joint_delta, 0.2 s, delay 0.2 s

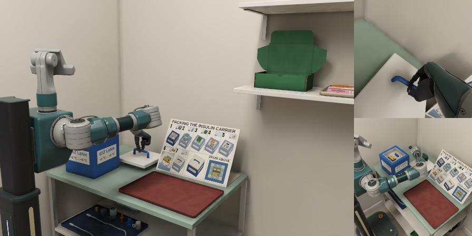R joints 94 17 -108 79 60 -61 76, 670 23 84, 0 -1 -100, 100 -2 0, 3, tips 15 33 124, 16 58 125, 6 44 72, -10 40 63, -21 39 57. Torso joints 625. Base. Camera -716 -1089 677, 83 52 -22, 54 -84 2

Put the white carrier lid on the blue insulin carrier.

R580510533511584446446497t501508498i502492497m500500495r500500495l501501497 T499 B500500500
